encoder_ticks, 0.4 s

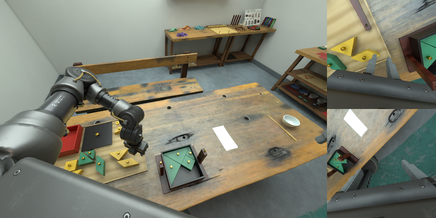R joints -25 131 21 113 -64 29 137, 433 -461 1209, 0 0 -100, 0 -100 0, 110. L joints 82 31 -121 127 -64 -27 -5, 345 225 892, 0 0 -100, -11 -99 0, 28. Torso joints 854. Base. Head 16 48. Camera 126 22 1549, 64 18 -74, 27 -96 0
1759,3544,2282,3339,1325,2378,3610,110,2975,2403,666,3491,1319,1741,1993,28,854,0,0,2048,2229,2593

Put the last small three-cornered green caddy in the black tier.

1760,3544,2282,3340,1324,2377,3610,110,2965,2688,633,3495,1395,1722,1687,28,854,0,0,2048,2229,2593
